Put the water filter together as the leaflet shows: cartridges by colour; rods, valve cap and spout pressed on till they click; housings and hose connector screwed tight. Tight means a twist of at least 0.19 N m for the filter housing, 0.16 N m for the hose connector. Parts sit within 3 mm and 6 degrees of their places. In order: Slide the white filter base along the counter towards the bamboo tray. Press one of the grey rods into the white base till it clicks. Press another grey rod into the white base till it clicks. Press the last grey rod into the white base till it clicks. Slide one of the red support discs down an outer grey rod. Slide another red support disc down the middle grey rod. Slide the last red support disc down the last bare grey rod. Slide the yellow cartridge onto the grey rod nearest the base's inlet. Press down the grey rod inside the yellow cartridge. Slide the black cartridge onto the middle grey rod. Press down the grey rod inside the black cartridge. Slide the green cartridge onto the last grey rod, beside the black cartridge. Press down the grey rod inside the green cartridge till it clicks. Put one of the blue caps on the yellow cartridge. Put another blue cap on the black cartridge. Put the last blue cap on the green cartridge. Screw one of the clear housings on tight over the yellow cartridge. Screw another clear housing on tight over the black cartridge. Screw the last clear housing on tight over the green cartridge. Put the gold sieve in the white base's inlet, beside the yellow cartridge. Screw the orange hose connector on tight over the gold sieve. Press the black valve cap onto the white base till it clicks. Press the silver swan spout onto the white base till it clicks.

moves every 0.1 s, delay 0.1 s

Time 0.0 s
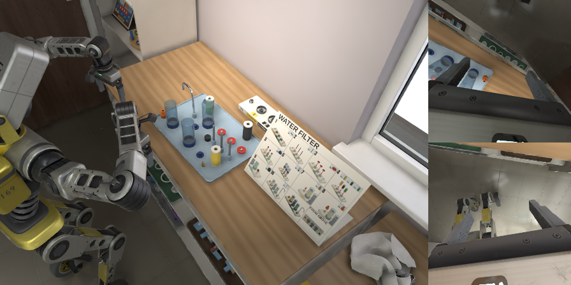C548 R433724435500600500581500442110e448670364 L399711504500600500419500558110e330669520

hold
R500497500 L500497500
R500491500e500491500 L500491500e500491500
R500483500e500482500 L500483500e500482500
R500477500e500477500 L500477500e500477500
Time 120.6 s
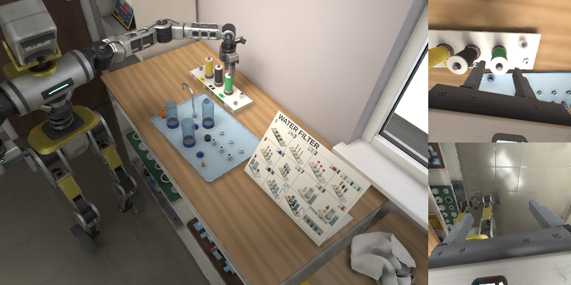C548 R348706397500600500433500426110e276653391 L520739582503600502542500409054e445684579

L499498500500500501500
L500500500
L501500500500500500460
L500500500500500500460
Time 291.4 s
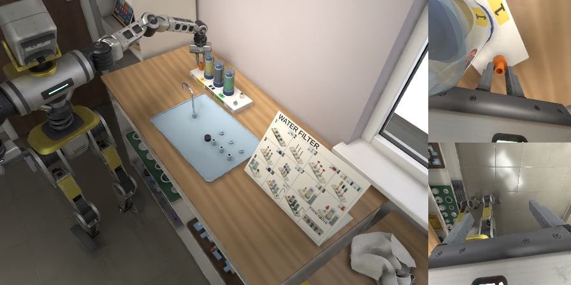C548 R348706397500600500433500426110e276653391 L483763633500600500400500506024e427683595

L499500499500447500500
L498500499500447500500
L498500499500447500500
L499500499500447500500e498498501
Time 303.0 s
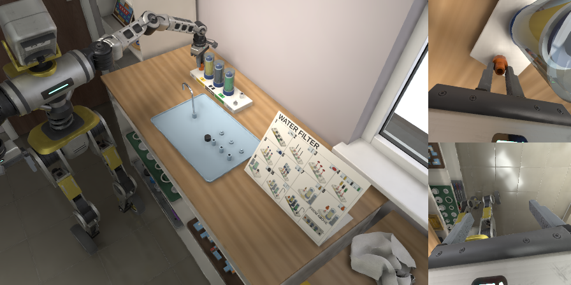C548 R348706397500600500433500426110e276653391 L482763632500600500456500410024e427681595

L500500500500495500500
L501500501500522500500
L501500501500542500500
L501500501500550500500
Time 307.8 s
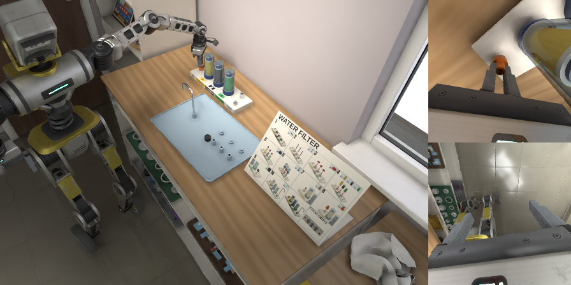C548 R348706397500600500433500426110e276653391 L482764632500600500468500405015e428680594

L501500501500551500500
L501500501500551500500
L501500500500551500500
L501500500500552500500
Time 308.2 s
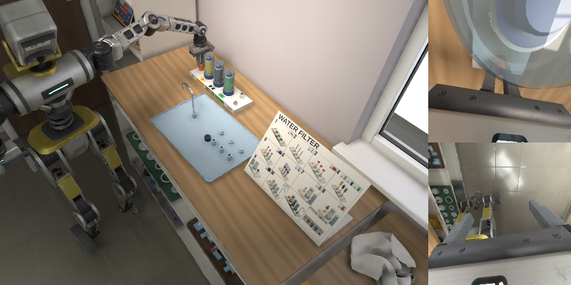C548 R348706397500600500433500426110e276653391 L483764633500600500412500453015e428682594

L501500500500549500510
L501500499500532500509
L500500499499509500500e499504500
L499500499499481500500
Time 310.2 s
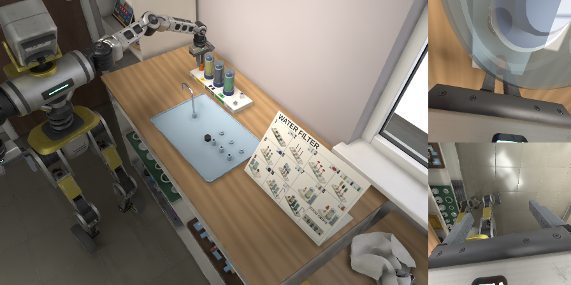C548 R348706397500600500433500426110e276653391 L483764633500600500412500453015e427682595

L501500499500548500510
L501500499500531500509
L500500500500510500500
L499500501500482500500
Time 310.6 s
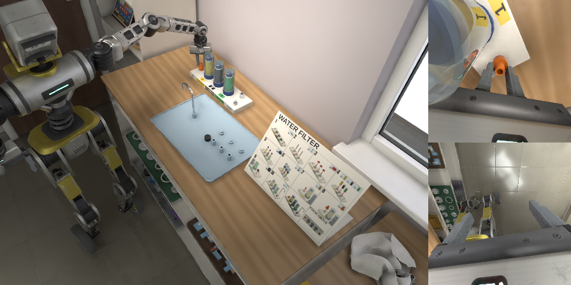C548 R348706397500600500433500426110e276653391 L483764633500600500401500516024e428683594

L499500500500459500500e499501500
L498500499500448500500
L498500499500446500500
L498500500500447500500
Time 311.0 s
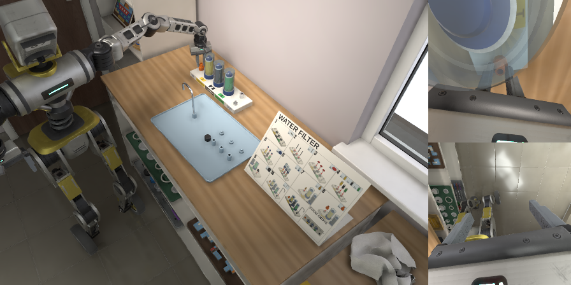C548 R348706397500600500433500426110e276653391 L483764633500600500405500468024e427683595

L499500499500447500500
L499500498500447500500
L500500498500451500483
L500500499500470500500
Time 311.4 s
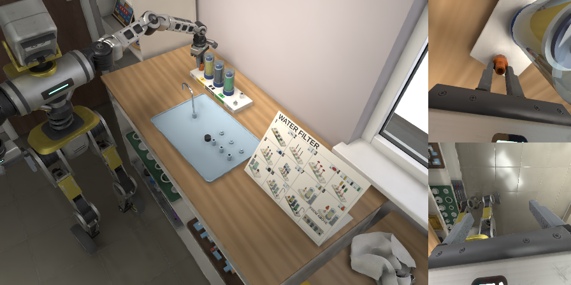C548 R348706397500600500433500426110e276653391 L482764632500600500457500410024e428681594

L500500500500495500500
L500500501500522499500
L501500501500541499500e497504503
L501500501500550500500
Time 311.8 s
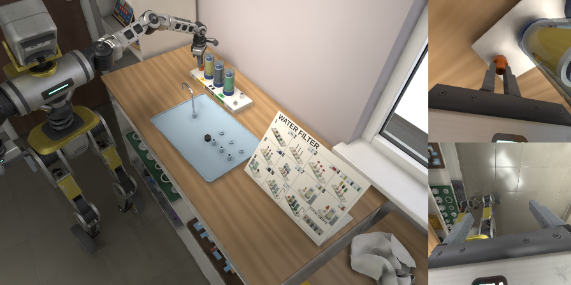C548 R348706397500600500433500426110e276653391 L482764632500600500468500405016e428680594

L501500501500551500500
L501500501500551500500
L502500500500552500500
L502500500500552500500
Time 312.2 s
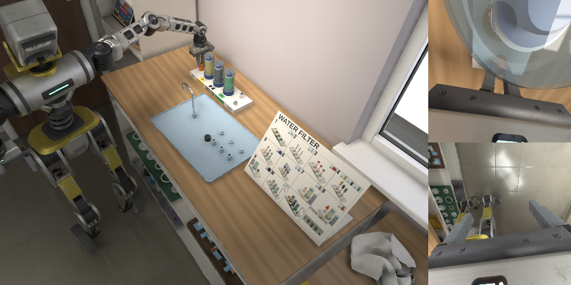C548 R348706397500600500433500426110e276653391 L483764633500600500412500453016e428682594

L501500499500548500500
L500500499500530500500
L500500499500511500500
hold
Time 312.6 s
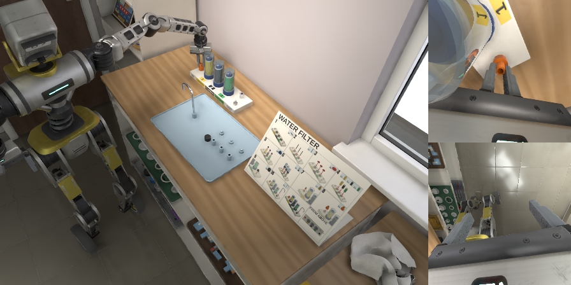C548 R348706397500600500433500426110e276653391 L483764633500600500401500515016e428683594

hold
L499500499500501500510
L499500499500499500508
Re500500499 L499500500500480500500e498502501
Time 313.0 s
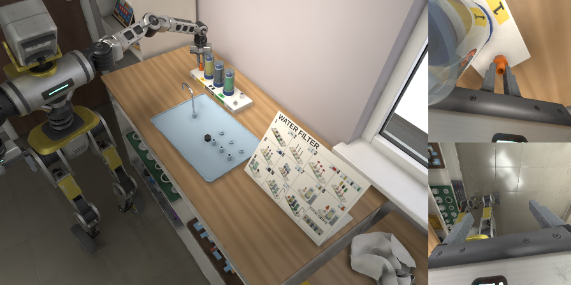C548 R348706397500600500433500426110e276653391 L483764633500600500402500518024e428683594

L498500501500459500500
L498500500500449500500
L498500500500447500500
L499500499500447500500
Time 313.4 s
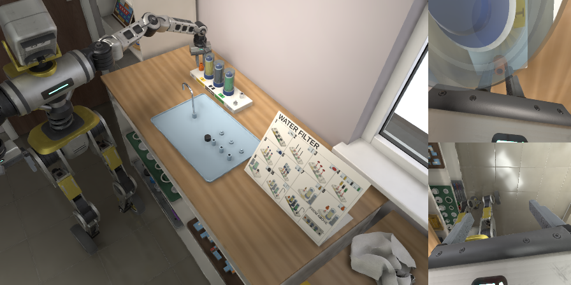C548 R348706397500600500433500426110e276653391 L482764633500600500405500468024e427683594

L499500498500447500500
L499500498500447500500
L499500499500450500484e498498501
L500500499500470500500
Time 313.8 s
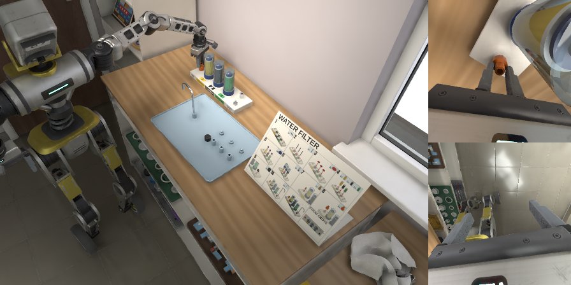C548 R348706397500600500433500426110e276653391 L482764632500600500456500410024e428681594

L500500500500494500500
L500500501500519500500
L501500501500537500500
L501500501500544500500
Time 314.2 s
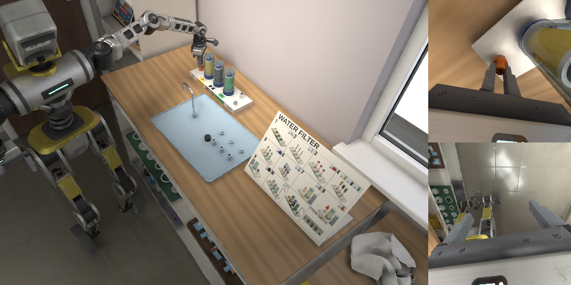C548 R348706397500600500433500426110e276653391 L482764632500600500470500405016e428681594

L501500501500546500500
L501500501500546500500
L501500501500542500500
L501500500500527500500
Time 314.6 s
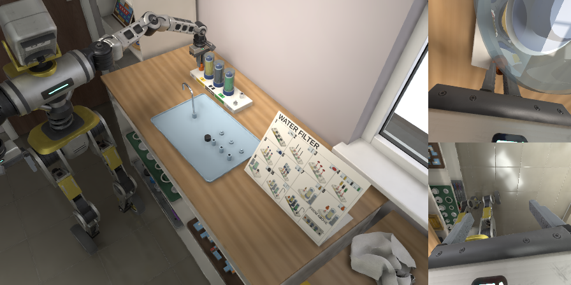C548 R348706397500600500433500426110e276653391 L482764633500600500417500444015e428682594

L500500500500511500500
hold
hold
L500500499500501500515
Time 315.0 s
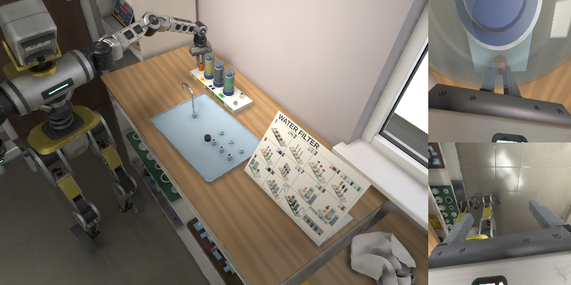C548 R348706397500600500433500426110e276653391 L483764633500600500407500465015e428682594

hold
hold
hold
L500499501
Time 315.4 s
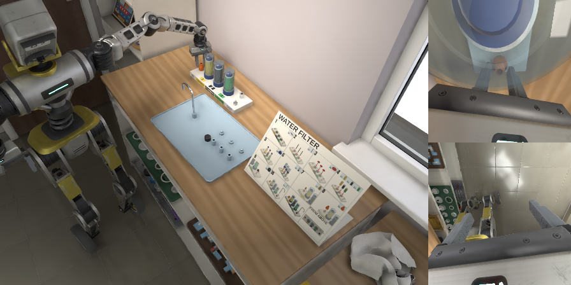C548 R348706397500600500433500426110e276653391 L483764633500600500406500465030e428682594

L500490500
L500477500
L499463500e487487508
L500452500
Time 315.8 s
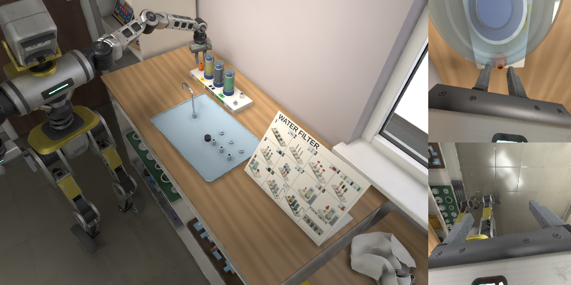C548 R348706397500600500433500426110e276653391 L483757633500600500406500465030e426680595

L500449498
L500452494499499500500
L501461485498497499500
L502472475498495499504
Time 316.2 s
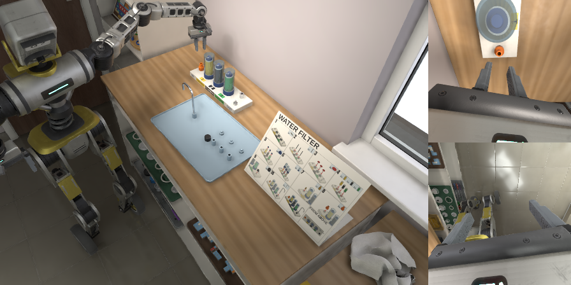C548 R348706397500600500433500426110e276653391 L483736631500600500407500464030e420672598

L503484463497493498500
L504494455496491498506e484492504
L505501449495489497500e487496504
L505504445495489497505e490497503
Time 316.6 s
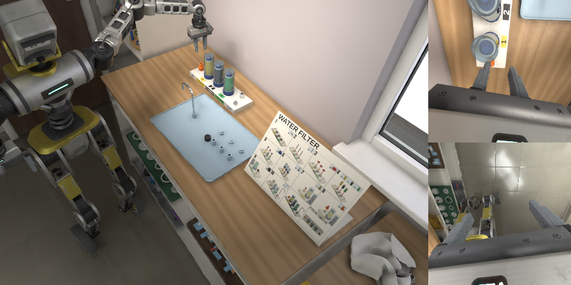C548 R348706397500600500433500426110e276653391 L484730614504600496411501454036e413666599

L504505444495489497500
L505505445495489497500
L505505445495489497500
L505505445495489497505
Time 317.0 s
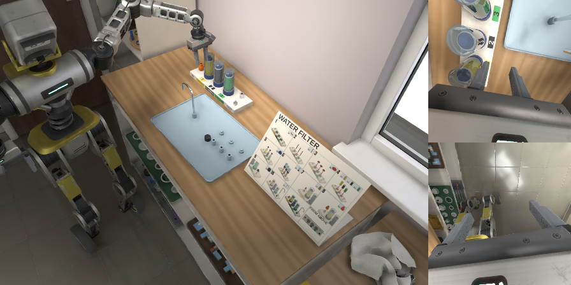C548 R348706397500600500433500426110e276653391 L486732590510599490420502439040e410664600

L505506445495489497500
L505508446496489497500
L505510446496488497500e514505496
L505512447496488496500e517508495
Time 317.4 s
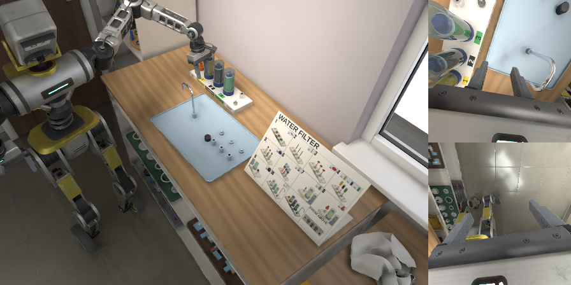C548 R348706397500600500433500426110e276653391 L488735567516598487432502427045e413663599

L506514448496489496500
L505516449496489496503
L505518450497489496500
L505520450497489495500
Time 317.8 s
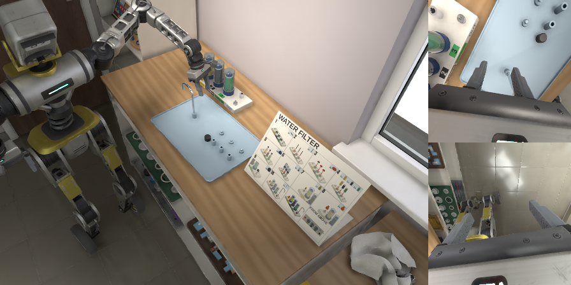C548 R348706397500600500433500426110e276653391 L491742544524596485445501417048e422667596

L505522451497489495500
L505523451497488495500
L505524451497488496500
L505524453497489496500
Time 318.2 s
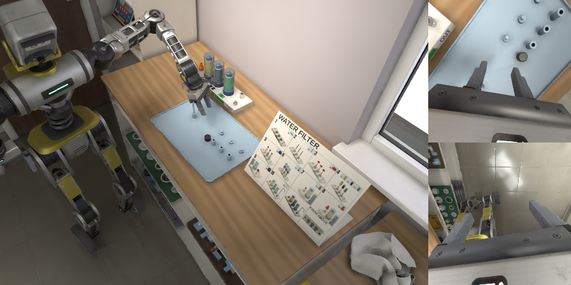C548 R348706397500600500433500426110e276653391 L493751522533593486460501408048e435676589

L505525459498490496500
L503526466498492496500
L502524480499495497500
L501519492
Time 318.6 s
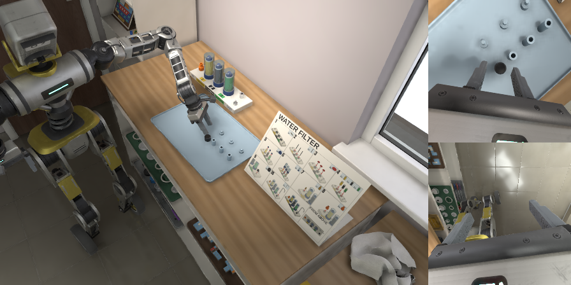C548 R348706397500600500433500426110e276653391 L494762505540591488472500404048e447689577

L500510498
L500503500
L500500500
hold
L500501500
L499508501
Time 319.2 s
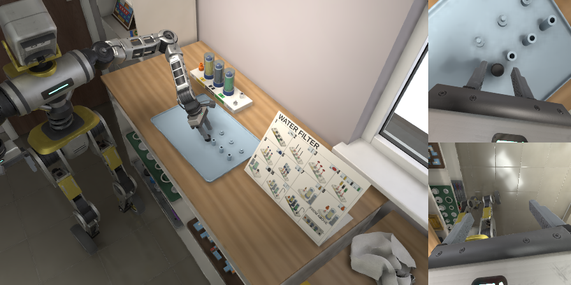C548 R348706397500600500433500426110e276653391 L495766505541591489473500404048e448692575

L499515501
L499517501
L499514501
L499509501
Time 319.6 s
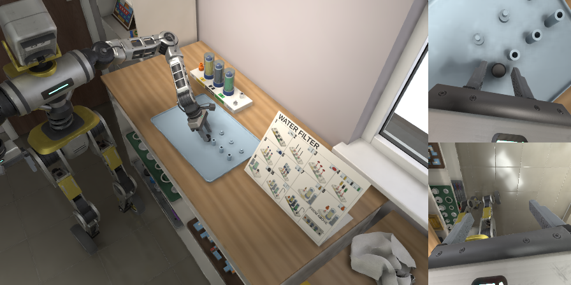C548 R348706397500600500433500426110e276653391 L494771505541591489473500404048e449694574

L500505500500499500500
L500503500
L500501500
hold
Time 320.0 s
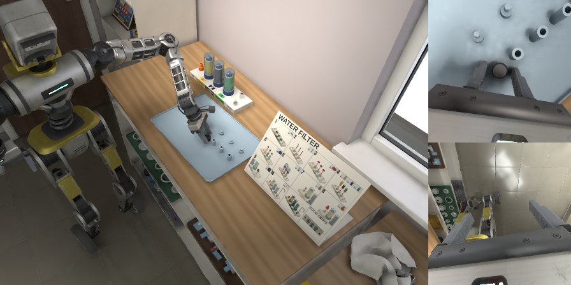C548 R348706397500600500433500426110e276653391 L494774505541591489474500404048e449695573

L500499500500500500471
hold
hold
hold
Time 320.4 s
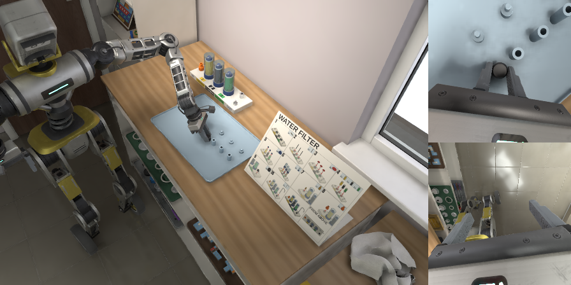C548 R348706397500600500433500426110e276653391 L494774505541591489474500404028e449695573

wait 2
L500496500
L500490500
L500477500
L502467503500499500500
L509469514500495500500
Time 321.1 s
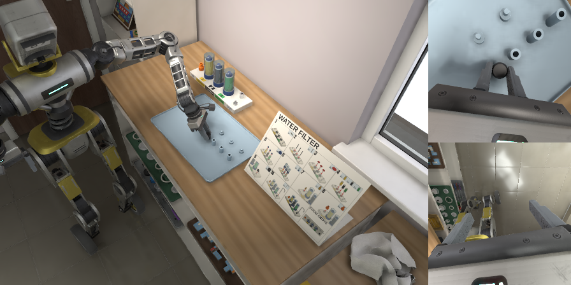C548 R348706397500600500433500426110e276653391 L494769505541591489474500404028e448693574

L516478526500491500500
L523487535500487500500
L526494541500485500500
L527497544500484500500
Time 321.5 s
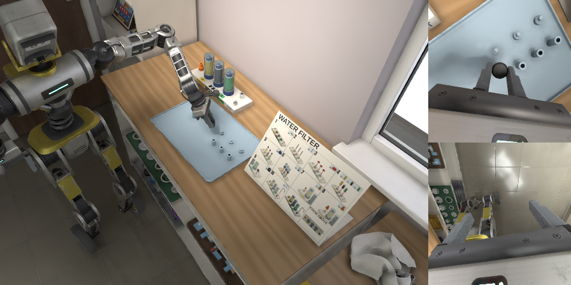C548 R348706397500600500433500426110e276653391 L501759515542591494486500401028e445687579

L527496545500483500500
L528496544500483500500
L527496544500484500500
L527496545501484500500
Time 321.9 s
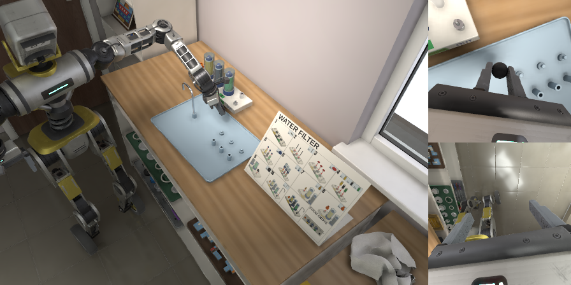C548 R348706397500600500433500426110e276653391 L513757534542591504511500401028e443684582

L527496544501484500500
L524498540500485500500
L521499535500487499500
L514504523501492499500
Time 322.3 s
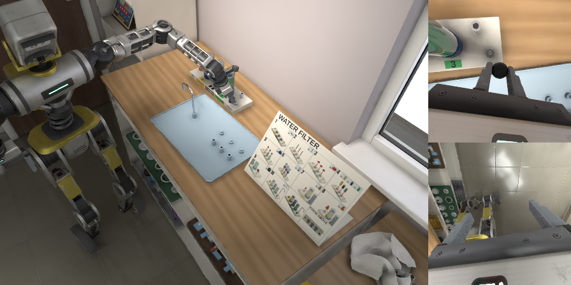C548 R348706397500600500433500426110e276653391 L524756553539591514534500406028e444684581

L507508511501496500500
L502506504
L500502500
hold
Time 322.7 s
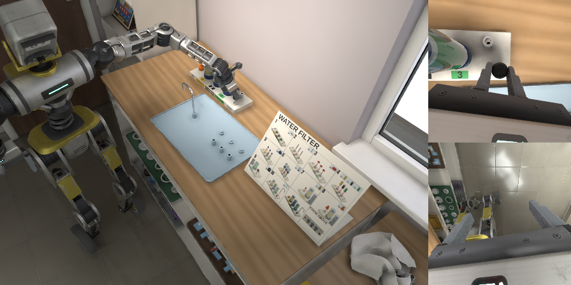C548 R348706397500600500433500426110e276653391 L528758560538591518542501409028e445686580

hold
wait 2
L500505500
L500510500
L500512500
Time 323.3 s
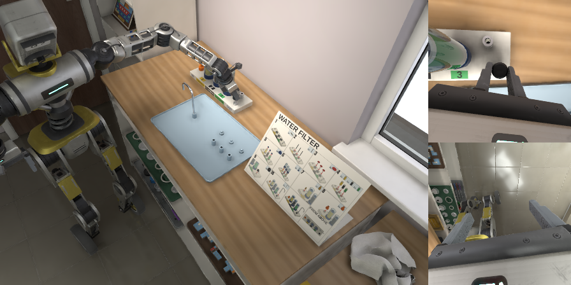C548 R348706397500600500433500426110e276653391 L528759559538591518541500409028e445687580

L501510500
L501510501
L500511501
L501510500499500499500
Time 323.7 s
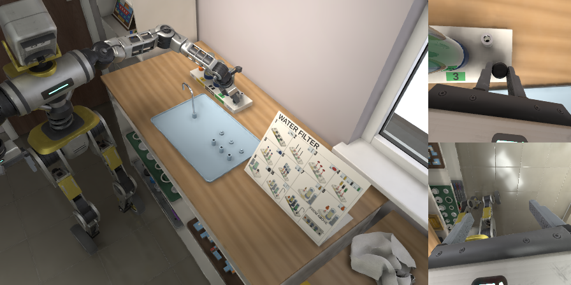C548 R348706397500600500433500426110e276653391 L528763560538591518541501409028e446689578

L501507500
L500502500
L499498500
L499497500
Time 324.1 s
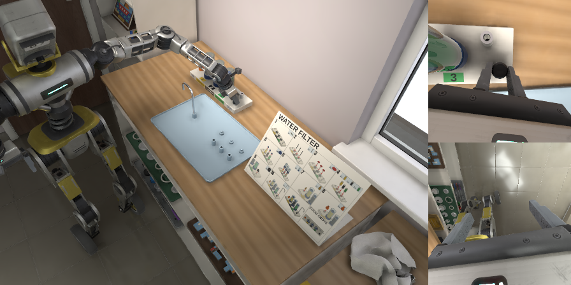C548 R348706397500600500433500426110e276653391 L528765559539590518541500409028e446689578

hold
hold
L499499500
L499501500500500500516
hold
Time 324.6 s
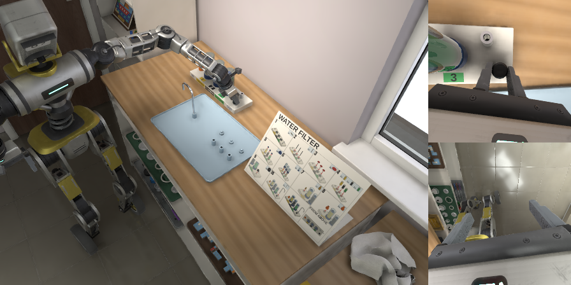C548 R348706397500600500433500426110e276653391 L528765559539590517541500409028e446689578

hold
L501500500
L501498500
L500488499
